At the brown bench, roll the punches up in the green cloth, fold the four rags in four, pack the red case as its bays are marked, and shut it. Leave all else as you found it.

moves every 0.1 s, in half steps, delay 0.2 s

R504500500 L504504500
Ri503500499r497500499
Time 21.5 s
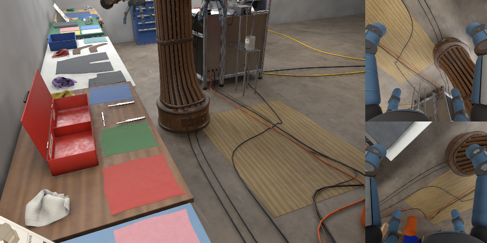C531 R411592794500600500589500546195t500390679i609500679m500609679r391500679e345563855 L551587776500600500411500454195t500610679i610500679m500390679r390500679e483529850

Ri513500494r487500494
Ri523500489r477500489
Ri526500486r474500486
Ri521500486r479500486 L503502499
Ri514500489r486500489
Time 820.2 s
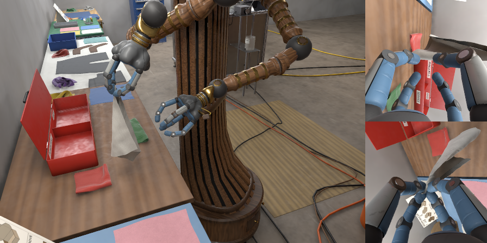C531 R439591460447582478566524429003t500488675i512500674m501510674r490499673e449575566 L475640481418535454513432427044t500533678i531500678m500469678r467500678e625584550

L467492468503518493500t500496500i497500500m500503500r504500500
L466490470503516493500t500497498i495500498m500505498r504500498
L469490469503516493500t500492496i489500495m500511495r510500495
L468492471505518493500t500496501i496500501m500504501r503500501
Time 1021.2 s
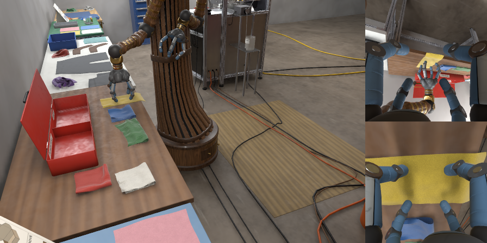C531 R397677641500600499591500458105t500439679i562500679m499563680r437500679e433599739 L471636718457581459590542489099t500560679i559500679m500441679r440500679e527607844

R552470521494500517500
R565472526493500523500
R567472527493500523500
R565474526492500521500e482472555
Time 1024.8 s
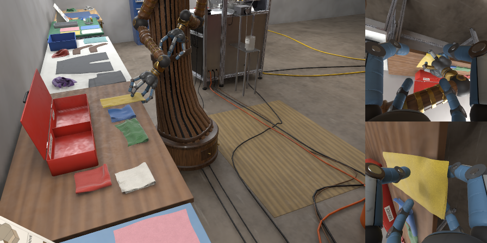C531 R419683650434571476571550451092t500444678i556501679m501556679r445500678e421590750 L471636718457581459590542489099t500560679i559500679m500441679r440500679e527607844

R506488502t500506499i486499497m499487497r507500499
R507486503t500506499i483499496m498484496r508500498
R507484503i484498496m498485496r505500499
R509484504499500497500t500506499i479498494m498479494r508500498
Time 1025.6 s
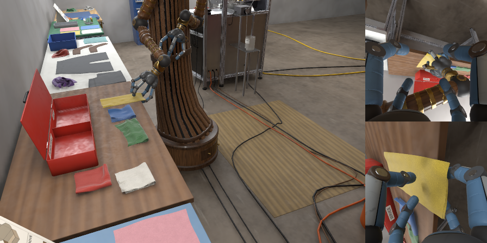C531 R419682650433571476571550451077t500459676i555503680m504555680r462500675e421590751 L471636718457581459590542489099t500560679i559500679m500441679r440500679e527607844

R500492504t500501501i494498499m498494499r500500501
Ri500499502m499500502r498500502
R502500501t500501501i500500502m500500502r500500501
Rt500496502i506500503m500505503r495500503
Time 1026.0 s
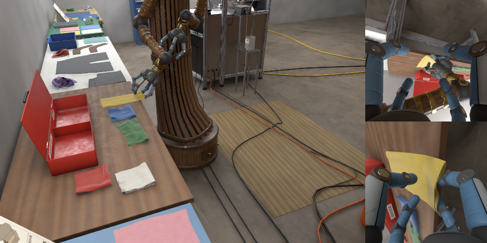C531 R420679650434572476572549451053t500462676i533500675m500534675r466500675e421589752 L471636718457581459590542489099t500560679i559500679m500441679r440500679e527606844

Rt500497502i508500503m500507503r494500503
Rm500508503
Ri507500502m500508503
hold
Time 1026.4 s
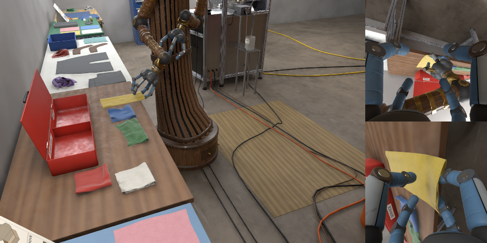C531 R421679650435572476572549451059t500459679i538500678m500538678r460500679e421589752 L471636718457581459590542489099t500560679i559500679m500441679r440500679e527607844

Rt500502500i500500501m500501501r502500500
R500500500t500503499i494500498m500496499r506500498
R502500501t500507498i488500496m500491497r511500496
R502498501t500510496i483500493m500485494r516500494
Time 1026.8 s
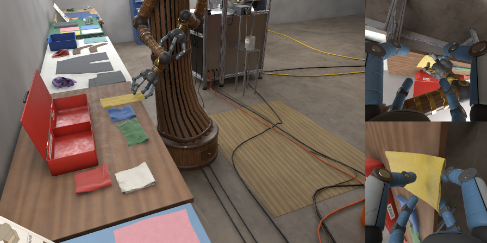C531 R421679650435572476572549451060t500460679i542500679m500539678r460500679e421589752 L471636718457581459590542489099t500560679i559500679m500441679r440500679e527607844

R504496501t500505498i491500497m500492497r507500497
Rt500503499i495500499m500495499r504500499
R505496504t500496503i507500505m500507505r493500505
Rt500498503i504500504m500504504r495500504
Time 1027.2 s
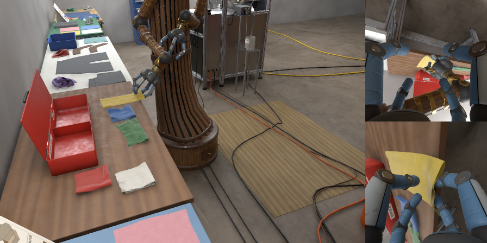C531 R421679650435572476572549451040t500468676i528500674m500528674r473500674e421589752 L471636718457581459590542489099t500560679i559500679m500441679r440500679e527607844

R504496501t500502502i502500503m500502503r498500503
R504496501t500503501i497500501m500497501r503500501
Rt500504500i496500500m500496500
R503500503t500504500i495500500m500495500r504500500
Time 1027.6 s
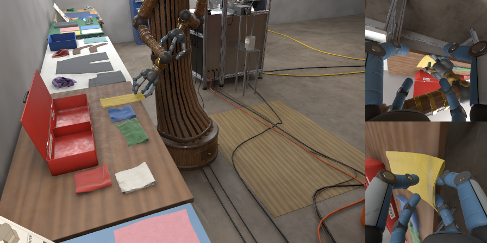C531 R421678651435572476572549451044t500468679i532500679m500532679r468500678e421589752 L471636718457581459590542489099t500560679i559500679m500441679r440500679e527607844

Rt500505500i495500500m500495500r505500500
R504500501t500504500i495500500m500495500r505500500
R504500501501500498500t500505500i495500500m500495500r505500500
Rt500505500i495500500m500496500r505500500
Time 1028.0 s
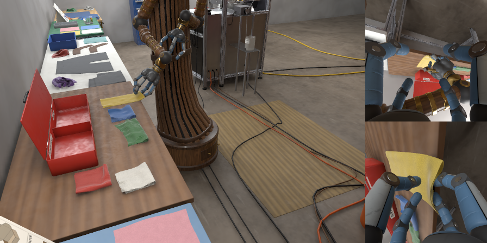C531 R422678651435572476572549451034t500473679i527500679m500526679r473500679e421589752 L471636718457581459590542489099t500560679i559500679m500441679r440500679e527607844

Rt500505500i495500500m500495500r505500500
R502500501t500505500i496500500m500496500r504500500
R502500501501500498500t500502499i495500498m500495498r504500498
R504500501t500506497i489500495m500490495r510500495
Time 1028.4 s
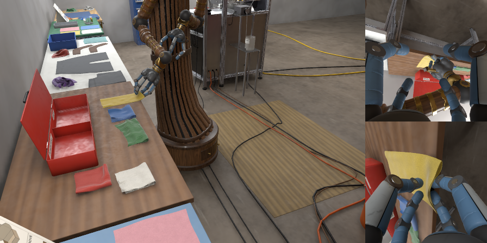C531 R422679651435573476572549451023t500479679i521500679m500521679r479500679e421589752 L471636718457581459590542489099t500560679i559500679m500441679r440500679e527607844

Rt500504500i495500500m500495500r505500500
R502500501t500502502m500498502r501500502
R502500501t500502502i499500502m499499502r501501502
R504500501501500498500t500504500i497500500m499497500r503500500
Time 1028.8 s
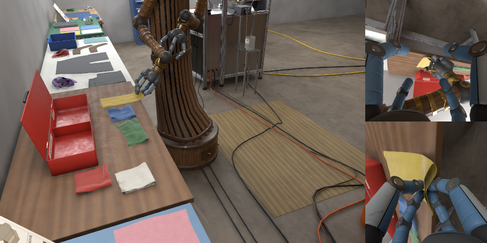C531 R422679651436573477573548451011t500484678i514500678m501515678r485499678e421589752 L471636718457581459590542489099t500560679i559500679m500441679r440500679e527607844

Rt500505497i493500496m500493496r508500496
R501500503t500510494i486499492m500485492r515500492
Rt500513492i481499489m499481489r519501489
R502500501
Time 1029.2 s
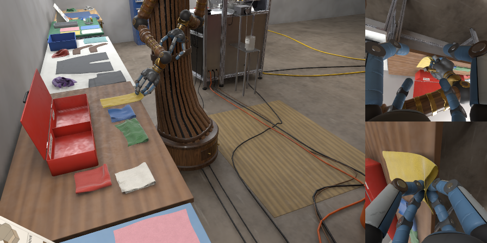C531 R423679651437574477573548451008t500486679i513501678m501513678r486499679e421589752 L471636718457581459590542489099t500560679i559500679m500441679r440500679e527607844

hold
hold
R504498501501500498500
R513494505501500496500
R524488511501500496500
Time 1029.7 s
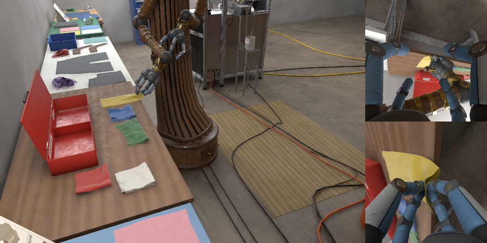C531 R423680651437574477573548452005t500487678i512502678m502512678r489497678e421589752 L471636718457581459590542489099t500560679i559500679m500441679r440500679e527607844

R527486512502500494500
R528486511502500494500
R528486511502500494500
R526486510503500493500
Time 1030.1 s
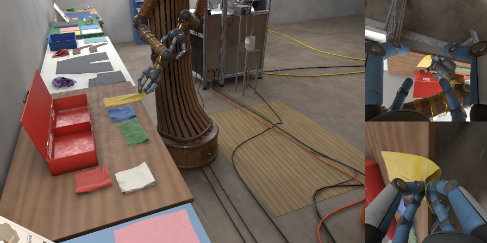C531 R427677653440577478575545452005t500487678i512502678m502512678r489497678e421589753 L471636718457581459590542489099t500560679i559500679m500441679r440500679e527607844

R507478503505500487500
R489470496507500481500
R481464493508500478500
R479464492508500478500
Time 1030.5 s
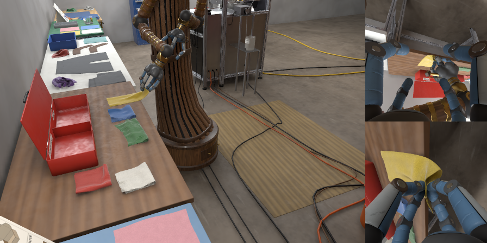C531 R431674654446582480579541454005t500487678i512502678m502512678r489497678e421588755 L471636718457581459590542489099t500560679i559500679m500441679r440500679e527607844

R479464492508500478500
R479466492508500478500
R474470490507500477500
R466478487506500479500
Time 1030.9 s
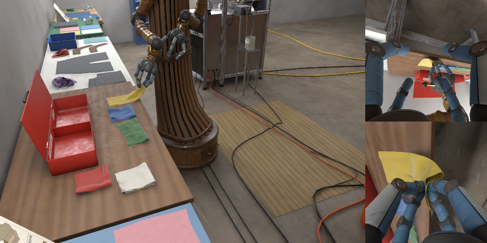C531 R427667652461591486585529456005t500487678i512502678m502512678r489497677e417584757 L471636718457581459590542489099t500560679i559500679m500441679r440500679e527607844

R464480487507500481500
R465482485507500481500
R463482484507500481500
R463482486507500481500
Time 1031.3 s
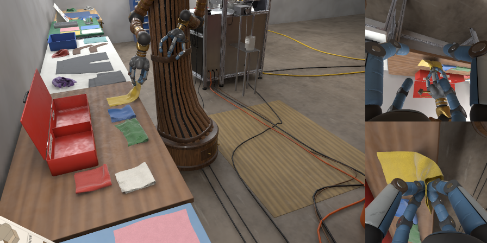C531 R420662650476597491589518457005t500487678i512502678m502512678r489497677e414582757 L471636718457581459590542489099t500560679i559500679m500441679r440500679e527607844

R463488486507500481500
R461496483506500483500
R461500485506500485500
R461500485503500486500
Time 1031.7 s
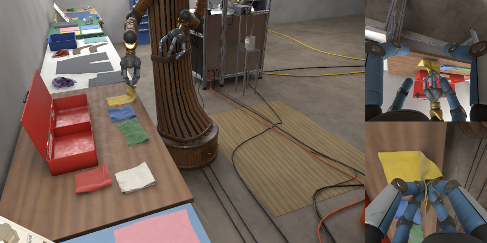C531 R412659646491600497590507458006t500487678i512502678m502512678r489497677e411581753 L471636718457581459590542489099t500560679i559500679m500441679r440500679e527607844

R461500485503500486500
R461500485506500485500
R463506484505500487500
R467512486504500489500
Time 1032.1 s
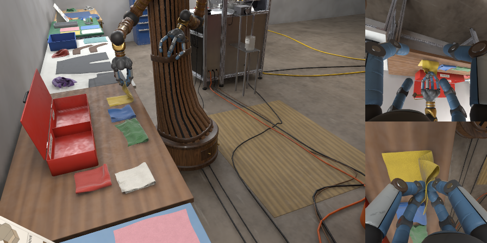C531 R404660643501600500591499458006t500487678i512502678m502512678r489497677e407580747 L471636718457581459590542489099t500560679i559500679m500441679r440500679e527607844

R468514488504500491500
R468514488504500491500
R470514489502500490500
R473514488504500489500
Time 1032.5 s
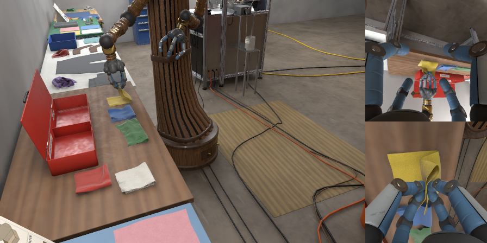C531 R396662640511599504590492458006t500487678i512502678m502512678r489497677e403579740 L471636718457581459590542489099t500560679i559500679m500441679r440500679e527607844

R483508494
hold
hold
hold
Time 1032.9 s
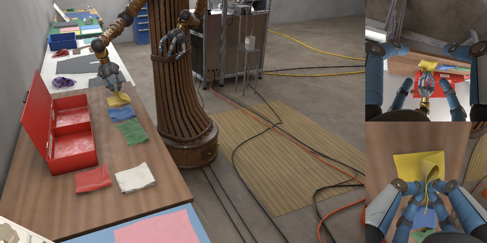C531 R390665638518598507590486458006t500487678i512502678m502512678r489497677e401578733 L471636718457581459590542489099t500560679i559500679m500441679r440500679e527607844

hold
hold
hold
hold
hold
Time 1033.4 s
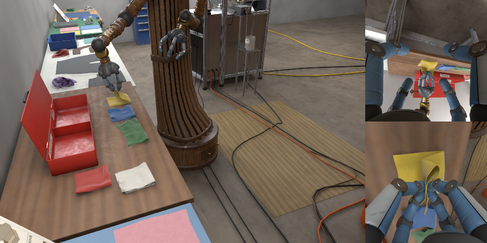C531 R390665638518598506590487458006t500487678i512502678m502512678r489497677e401578734 L471636718457581459590542489099t500560679i559500679m500441679r440500679e527607844

hold
R491510496504500489500
R478524492509500476500
R473530488511500472500
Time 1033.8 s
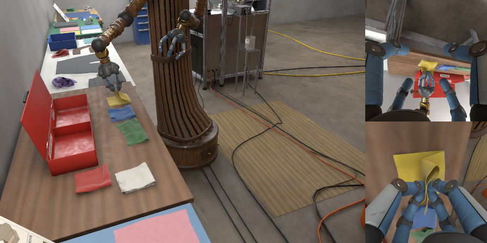C531 R390666638519598507590486458006t500487678i512502678m502512678r489497677e401578734 L471636718457581459590542489099t500560679i559500679m500441679r440500679e527607844

R475528486510500474500
R482524491508500478500
R487522495507500481500
R491522496506500485500
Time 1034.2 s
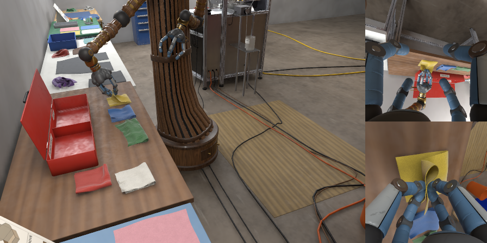C531 R385672635539591515585471456006t500487678i512502678m502512678r489497677e397575719 L471636718457581459590542489099t500560679i559500679m500441679r440500679e527607844

R493520497505500487500
R497512497501500492500
hold
hold
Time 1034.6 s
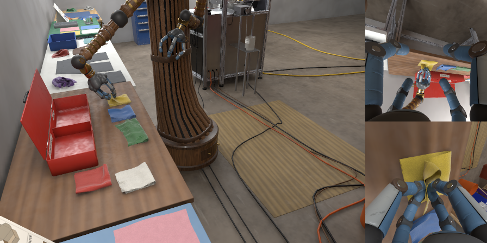C531 R383677635550585518581462455006t500487678i512502678m502512678r489497677e396573704 L471636718457581459590542489099t500560679i559500679m500441679r440500679e527606845

hold
hold
R502498501
hold
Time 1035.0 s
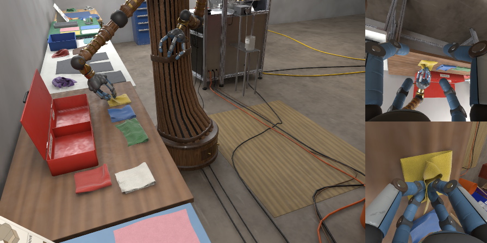C531 R383677635550585518581462455006t500487678i512502678m502512678r489497677e397573703 L471636718457581459590542489099t500560679i559500679m500441679r440500679e527607845

R500498500501500503500t500509495i485498492m498486492r513503493
R500498500499500508500t500508496i487498493m498488493r510503494
R498498499496500509500t500507496i489498494m498489494r509503495
R498498499495502509500t500503498i495498497m498495497r503503498
R497498501496500511500t500496500i504498500m498504500r494503501
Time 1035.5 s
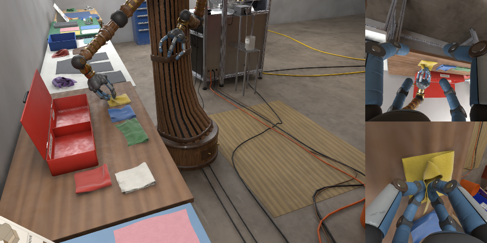C531 R382677634547587517582465455006t500487678i513502678m502512678r489497677e396573705 L471636718457581459590542489099t500560679i559500679m500441679r440500679e527607844

R498498499496500511500t500494500i507498500m498508500r491503501
R499498497496500511500r492503501
R499498497496500509500t500493501i509500501m500509501r491502501
R498498499496500509500i506500501m500505501r495501501
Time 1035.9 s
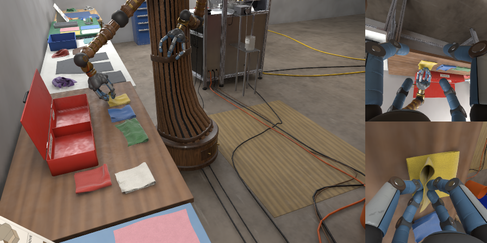C531 R381677634540591514584470456016t500482678i517500678m500517678r483499678e396574710 L471636718457581459590542489099t500560679i559500679m500441679r440500679e527607844

R498498499496500511500t500493500i507500500m500507500r493500500
R498498499496500511500t500496500i504500500m500504500r496500500
R498498499496500509500t500494500i507500500m500507500r493500500
R496498499496500509500t500497500i504500500m500504500r496500500
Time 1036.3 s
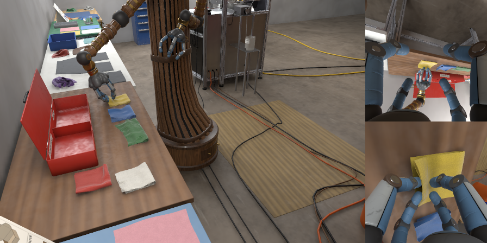C531 R379677633533594512587475457031t500474679i525500679m500525679r475500679e397575714 L471636718457581459590542489099t500560679i559500679m500441679r440500679e527607844

R496498499496500511500t500494500i507500500m500507500r493500500
R496498499496500511500t500496500i504500500m500504500r496500500
R496498499496500509500t500493500i507500500m500507500r493500500
R496496499496500509500t500496500i504500500m500504500r496500500
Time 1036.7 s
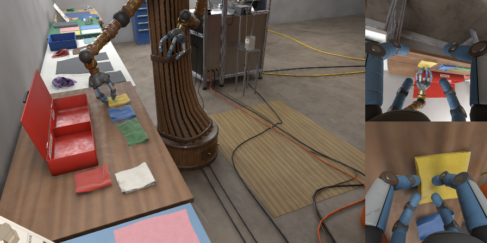C531 R378677633525596509588481457043t500468679i531500679m500531679r469500679e397575717 L471636718457581459590542489099t500560679i559500679m500441679r440500679e527607844

R496496499496500511500t500494500i507500500m500507500r493500500
R496498499496500511500i504500500m500504500r496500500
R496498499496500509500t500494500i507500500m500507500r493500500
R498498499496500509500i504500500m500504500r496500500
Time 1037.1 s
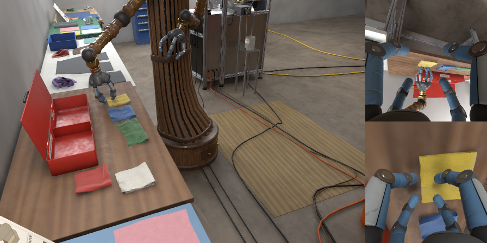C531 R376677632518598506590486458056t500462679i538500678m500538679r462500679e397576721 L471636718457581459590542489099t500560679i559500679m500441679r440500679e527607844

R496498499496500511500t500494500i507500500m500507500r493500500
R498498499496500509500
Rt500497500
hold
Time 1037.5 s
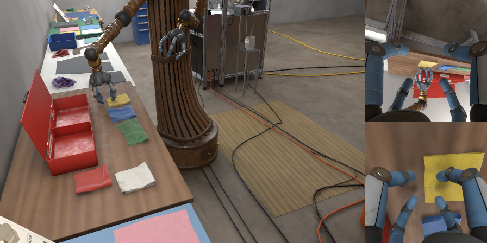C531 R375677632511599504590492458069t500455679i544500679m500544679r456500679e398576724 L471636718457581459590542489099t500560679i559500679m500441679r440500679e527607844

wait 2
R502496501
Re500508500 L504506501e501508496
Re499516502 L504514501e501518496
Re495518502 L502522501e501524496
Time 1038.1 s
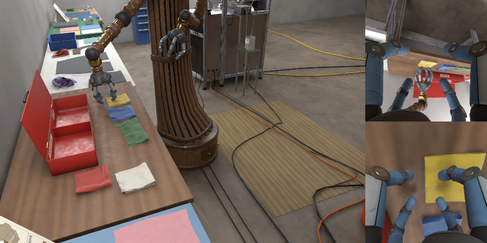C531 R375677632510599503591493458073t500454679i546500679m500547679r453500679e398576724 L471637718457581459590542489099t500560679i559500679m500441679r440500679e527607844

Re492520504 L502526501e501530496
Re492524505 L504532501e501534496
Re492526505 L504534501e501538496
Re490526505 L502536501e501540496
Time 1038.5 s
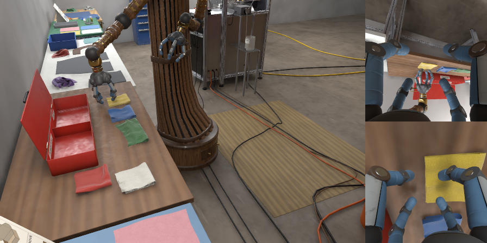C531 R375677632509599503591493458073t500454679i546500679m500547679r453500679e397580726 L471642718457581459590542489099t500560679i559500679m500441679r440500679e527611844

Re490528505 L502538501e501542496
Re490528505 L504538501e501542496
Re490526503 L504536501e501540496
Re491524501 L502532501e501534496
